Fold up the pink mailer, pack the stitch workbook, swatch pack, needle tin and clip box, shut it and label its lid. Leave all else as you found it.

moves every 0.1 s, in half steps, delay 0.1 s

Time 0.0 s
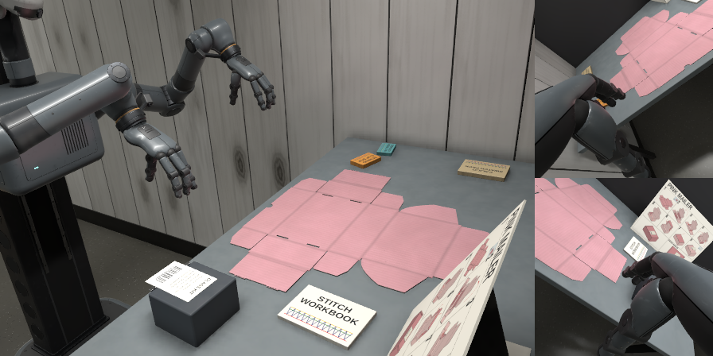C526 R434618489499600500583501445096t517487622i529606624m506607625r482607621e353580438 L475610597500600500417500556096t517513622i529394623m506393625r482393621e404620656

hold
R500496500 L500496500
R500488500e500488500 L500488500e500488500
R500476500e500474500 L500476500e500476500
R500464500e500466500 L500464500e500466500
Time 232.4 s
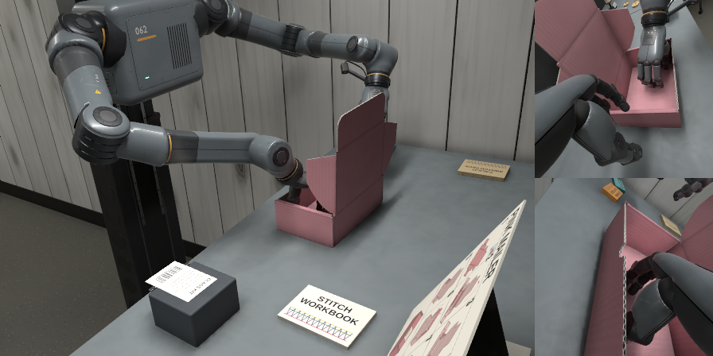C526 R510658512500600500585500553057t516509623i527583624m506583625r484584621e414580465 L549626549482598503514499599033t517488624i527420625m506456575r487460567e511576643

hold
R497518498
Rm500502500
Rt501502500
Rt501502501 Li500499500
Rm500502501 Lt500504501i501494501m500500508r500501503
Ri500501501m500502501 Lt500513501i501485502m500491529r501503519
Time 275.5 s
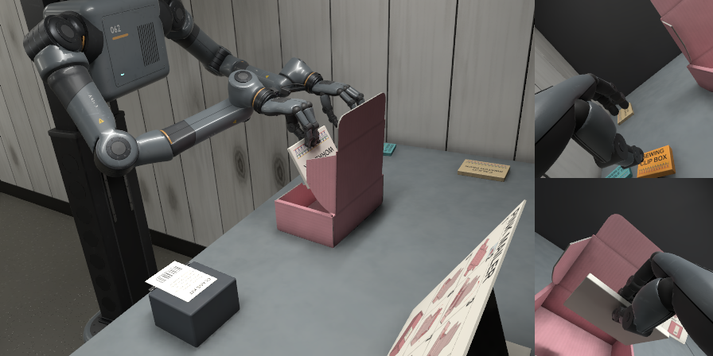C526 R515614522540586468567448447002t517532622i524551625m506551626r487552620e403606507 L545625592539587469432550554062t517492623i527414625m506414624r484414621e446595683

hold
R500500500
R503504500
R510512492t506537482m500484489
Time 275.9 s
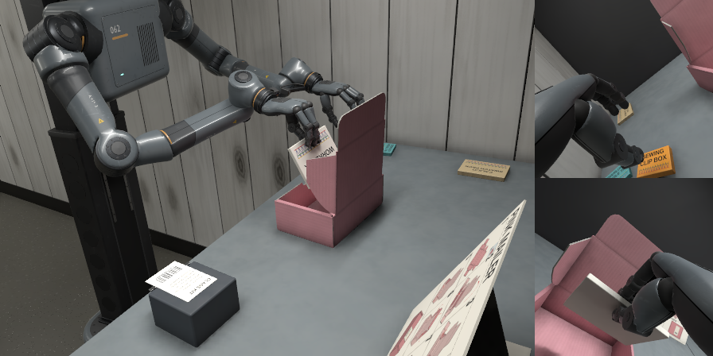C526 R515614522540586468567448447002t517532622i524551625m506551626r487552620e403606507 L545625592539587469432550554062t517492623i527414625m506414624r484414621e446595683

R522522486
R536538476
R544552472
R543558474e517490500
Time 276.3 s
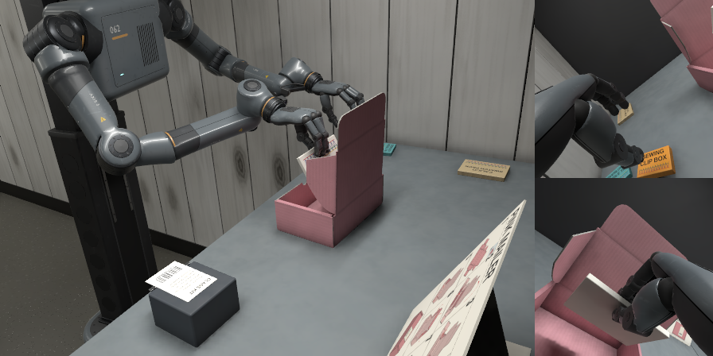C526 R523622517540586467567448447002t517532622i524551625m506551625r487552620e406605508 L545625592539587469432550554062t517492623i527414625m506414624r484414621e446595683

R532558479e516490502
R523556482e511494505
R516548487e508498506
R511536491i498473485r500499500
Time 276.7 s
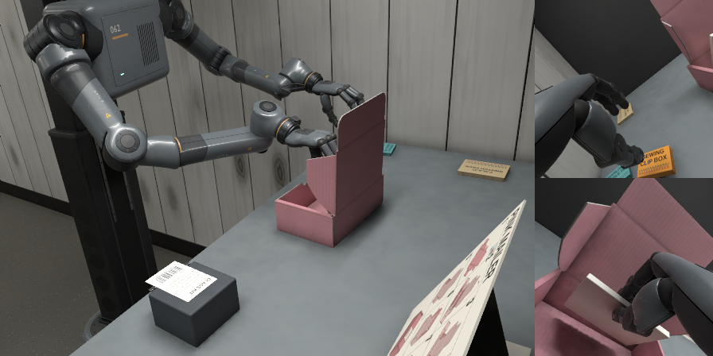C526 R528635513540586467567448446002t517532622i524551625m506551625r487552620e409604508 L545625592539587469432550554062t517492623i527414625m506414624r484414621e446595683

R506522495
R504508498
hold
hold
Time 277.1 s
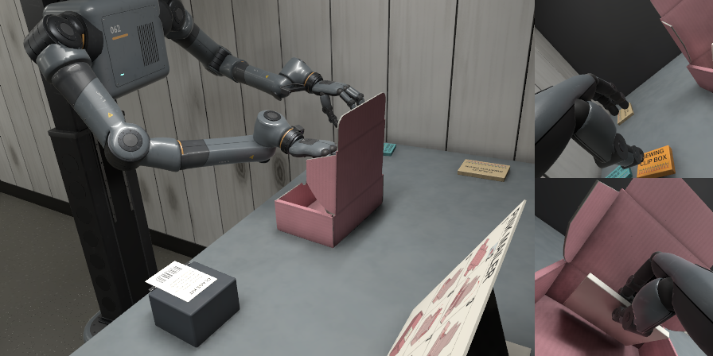C526 R529638512540585467567448447002t517532622i524551625m506551625r487552620e409604509 L545625592539587469432550554062t517492623i527414625m506414624r484414621e446595683

hold
R498500499
R500506500
R500510500
R499510502
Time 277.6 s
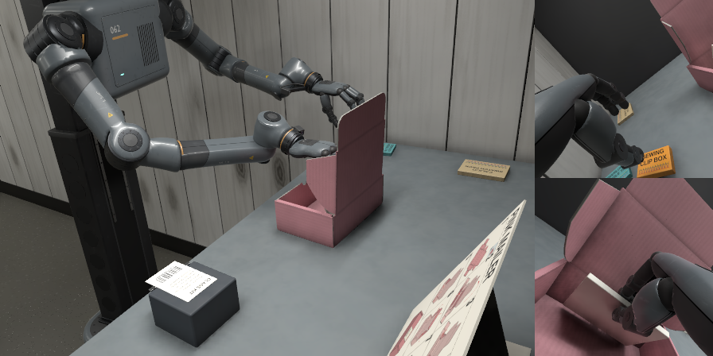C526 R530639512541585468567448447002t517532622i524551625m506551625r487552620e409604509 L545625592539587469432550554062t517492623i527414625m506414624r484414621e446595683

R498510499
R500510500
R500510500
R500512500
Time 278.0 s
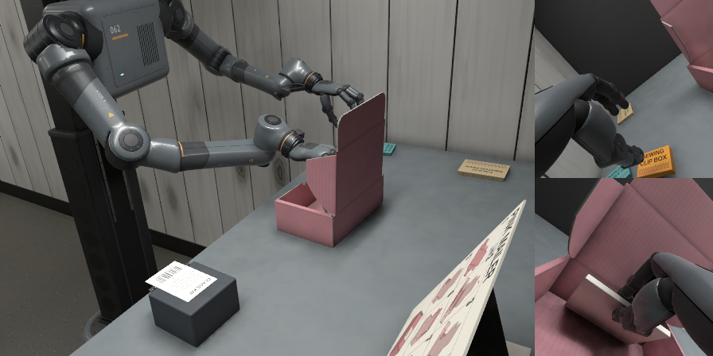C526 R530641512541585467567448447002t517532622i524551625m506551625r487552620e410604510 L545625592539587469432550554062t517492623i527414625m506414624r484414621e446595683

R500498500
hold
hold
hold
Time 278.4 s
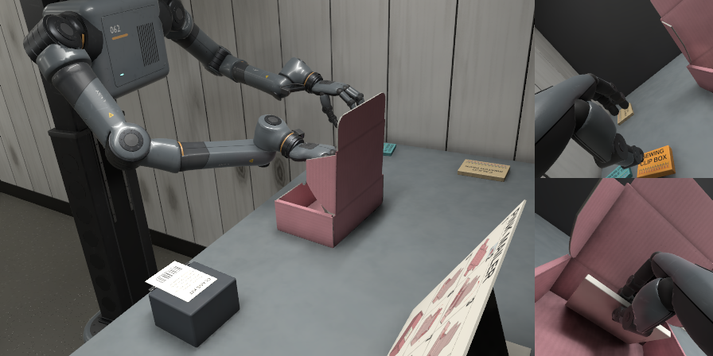C526 R530641512540585467567448447002t517532622i524551625m506551625r487552620e410604510 L545625592539587469432550554062t517492623i527414625m506414624r484414621e446595683

hold
hold
R500500497
Rt505528490i498479490m500487493r500499500
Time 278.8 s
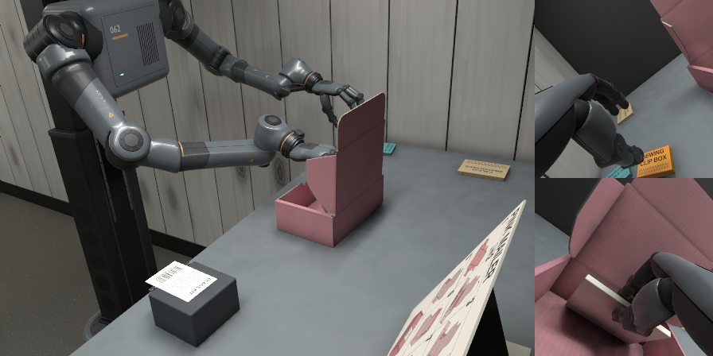C526 R530641512541585467567448447002t517532622i524551625m506551625r487552620e410604510 L545625592539587469432550554062t517492623i527414625m506414624r484414621e446595683

Rt502510497i499493497m500495498
R501500498t500499500i500501500m500501500r500501500
R501500498498498499500i500501500r500502500
R501500498r500501500
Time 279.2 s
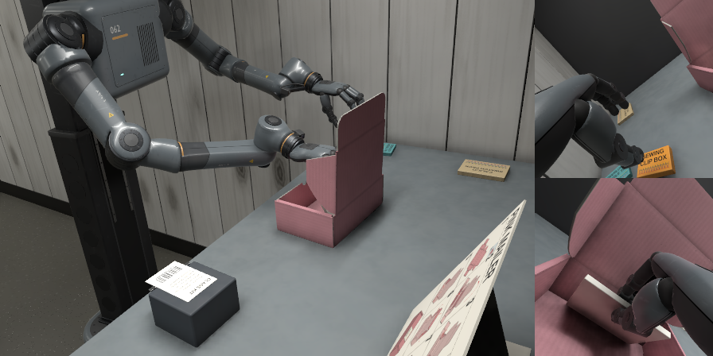C526 R530641512541585467567448447006t517529623i524553625m506552626r487553620e410604510 L545625592539587469432550554062t517492623i527414625m506414624r484414621e446595683

R501500498t500501500m500500499r500501500
R501502498502500501500t500497499i500503499m500503499r500504500
R500508500505500503500t500492500i501515499m500514499r499509500
R499514502505500506500t500496501i501515500m500510500r499506500
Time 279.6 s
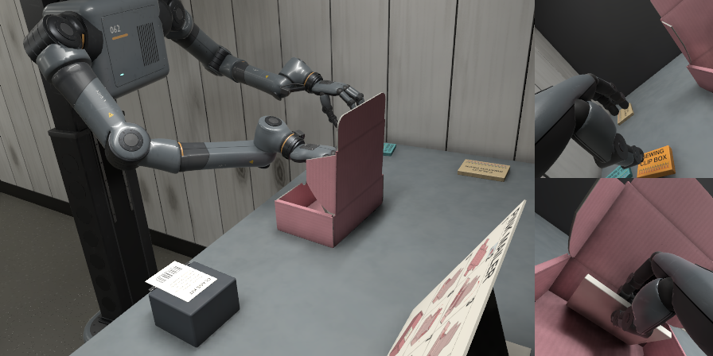C526 R530641512540586469568449447013t517527622i524556625m506556625r487557620e410604510 L545625592539587469432550554062t517492623i527414625m506414624r484414621e446595683

R496516502506500509500t500494501i501512500m500511500r499509501
R495516504508500510500t500496501i500504500r499507501
R495518504509500511500t500491500i501506500m500509500r499511501
R496520502509500511500t500494500i500502500m500503500r500505500
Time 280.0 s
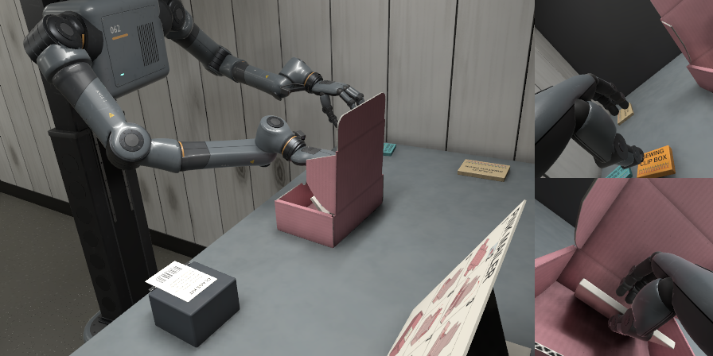C526 R529645512534590473571457444032t517519624i525568625m506568625r486567621e410604511 L545625592539587469432550554062t517492623i527414625m506414624r484414621e446595683

R499520502509500511500t500490499i501507500m500507500r499508500
R500518500511500512500i500503500m500503500r500504500
R500516500510500514500t501489499i501508500m500509500r499509500
R499516502510500514500t501493500i500504500m500505500r500504500
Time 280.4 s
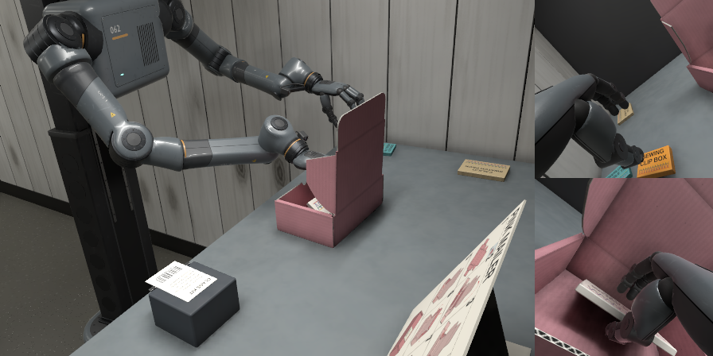C526 R528650513525595480575468441049t517509623i526574625m506574625r485575621e411604513 L545625592539587469432550554062t517492623i527414625m506414624r484414621e446595683

R498514503511500512500t501490500i501508500m500509500r499508500
R495512504511500512500t500492500i501506500
R493508503509500511500t500488499i501511500m500510500r499511500e508492496
R492498504509500511500t500493499i501506500m500506500r499506500e509488487
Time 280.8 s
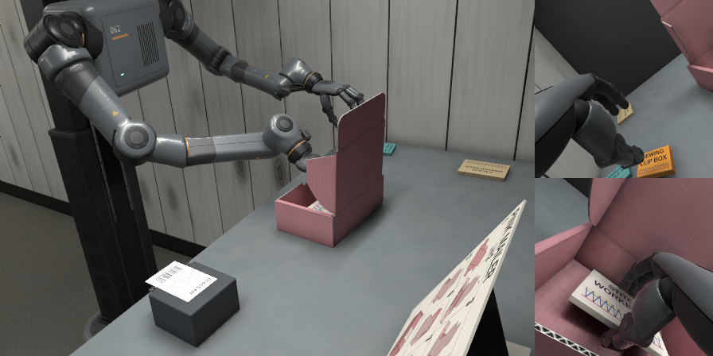C526 R527653514517598487577479439067t517499623i527582625m506583625r484582621e413603514 L545625592539587469432550554062t517492623i527414625m506414624r484414621e446595683

R494480505506500509500t500490499i501509500m500509500r499510500e507488480
R494462505504500505500t500499501i501507500m500507500e505490482
R493444503t500504502
R492430504502500501500t500509502
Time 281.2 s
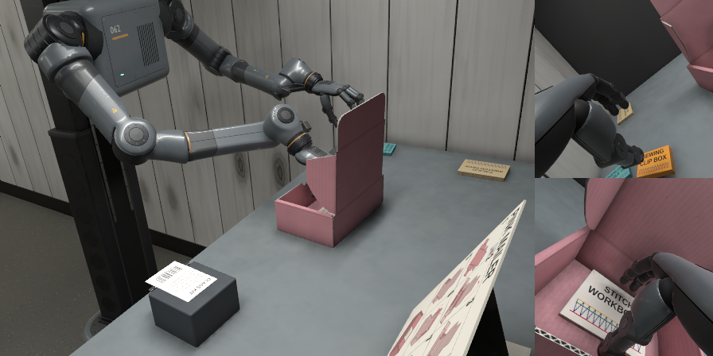C526 R526647515511599491578485439086t517490622i528593625m506593625r483593621e414601510 L545625592539587469432550554062t517492623i527414625m506414624r484414621e446595683

R484426513t500508501
R473428520
R461442531
R453456535e482510495
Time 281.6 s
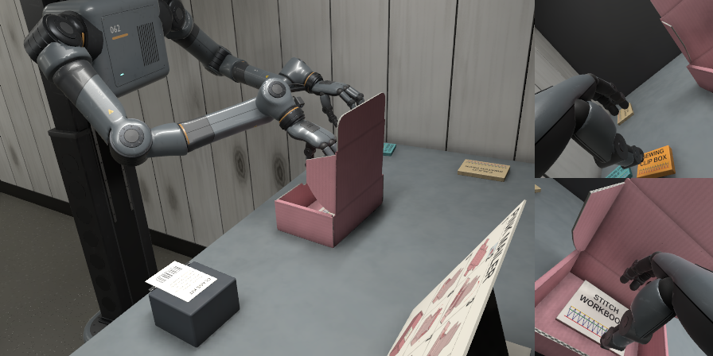C526 R520630519511599492578486439078t517499624i528594625m506594625r483594621e411601508 L545625592539587469432550554062t517492623i527414625m506414624r484414621e446595683

R459472530
R472484522
R488494511
hold
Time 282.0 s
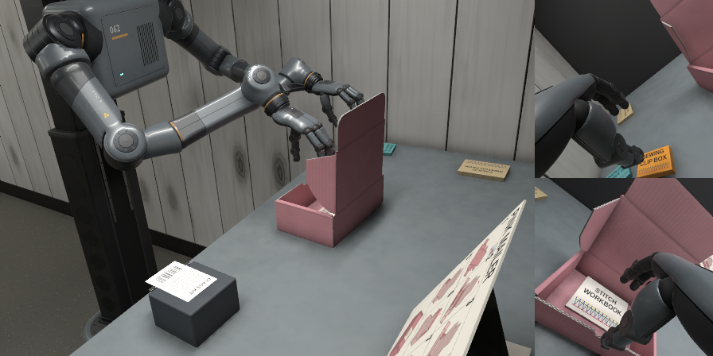C526 R514626524511599492578486439078t517499624i528594625m506594625r483594621e409603507 L545625592539587469432550554062t517492623i527414625m506414624r484414621e446595683

hold
hold
hold
Le489518488
Le477538474
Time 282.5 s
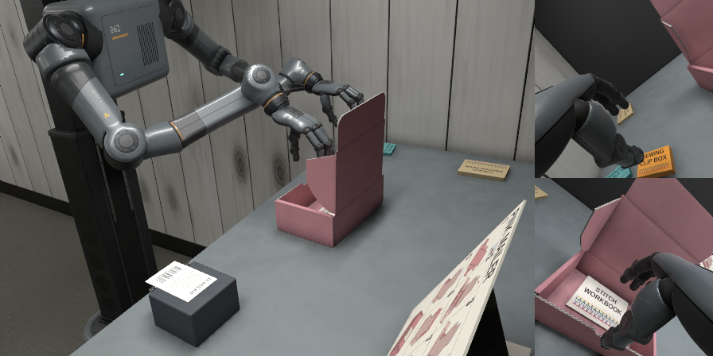C526 R514626524511599492578486439078t517499624i528594625m506594625r483594621e409603507 L545625592539587469432550554062t517492623i527414625m506414624r484414621e445596682

Le473546466
L498500499e472544460
Le469544454
Le469544447
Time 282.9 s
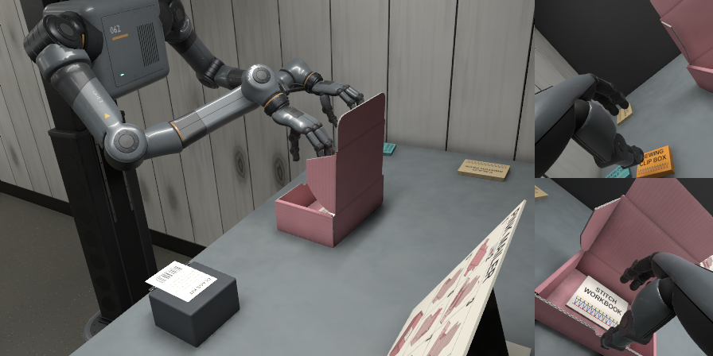C526 R514626524511599492578486439078t517499624i528594625m506594625r483594621e409603507 L545625592539586469432550553062t517492623i527414625m506414624r484414621e439606674

Le471544440
L500502500e477532452
Le490514476
hold
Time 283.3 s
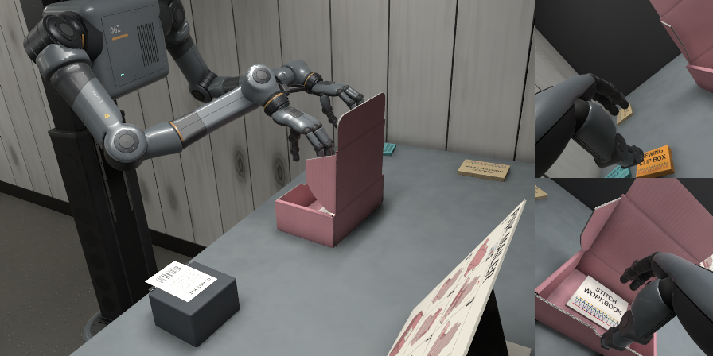C526 R514626524511599492578486439078t517499624i528594625m506594625r483594621e409603507 L545625592539586469432550553062t517492623i527414625m506414624r484414621e434612664

L499498502
hold
R497500498
R472498478500494500500
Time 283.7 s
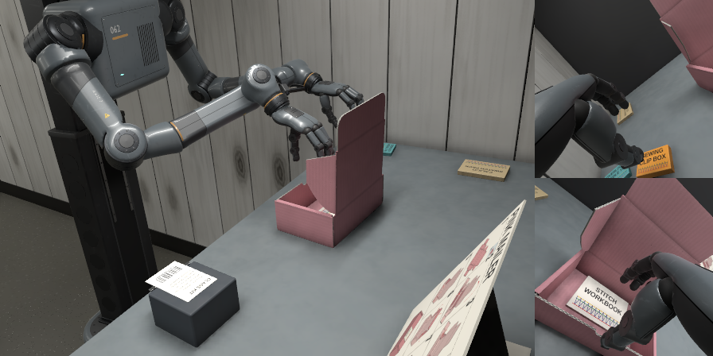C526 R514626524511599492578486439078t517499624i528594625m506594625r483594621e409603507 L545625592539587469432550553062t517492623i527414625m506414624r484414621e434612664

R441498451500484500500
R424496437500480500500e412510438
R419494434500480500500e404500438
R421496435500480500500e403494444
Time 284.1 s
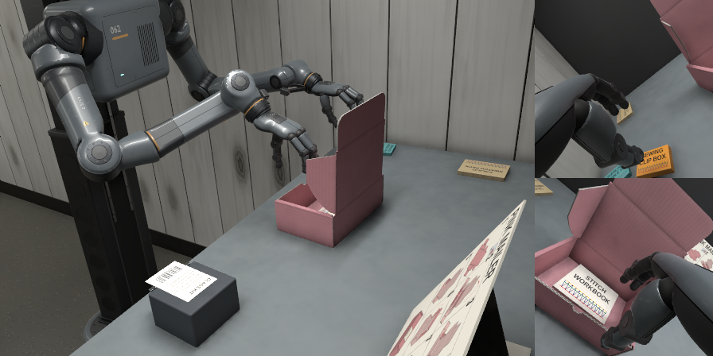C526 R501625514512599493584486448078t517499624i528594625m506594625r483594621e397605499 L544625592539586469432550553062t517492623i527414625m506414624r484414621e434612664

R424498437500480500500e401486450
R426496438499480502500
R423496436499480502500
R423498436500480500500
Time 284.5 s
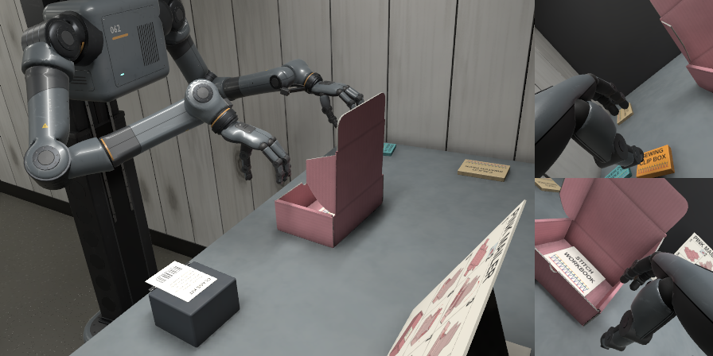C526 R482625499513599495592486464078t517499624i528594625m506594625r483594621e369600485 L545625592539586469432550553062t517492623i527414625m506414624r484414621e434612664

R423496436500480500500
R423496436500480500500
R424496437500480500500
R424496437499480502500
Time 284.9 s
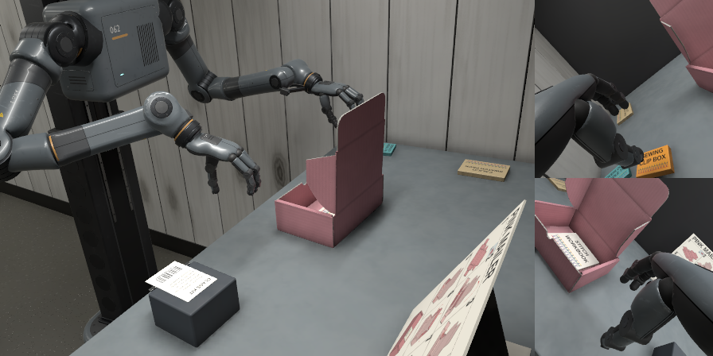C526 R467624487514599497596485477078t517499624i528594625m506594625r483594621e351592481 L544625592539586469432550553062t517492623i527414625m506414624r484414621e434612664

R426496438499482502500
R450498460502488501500
hold
R500500497
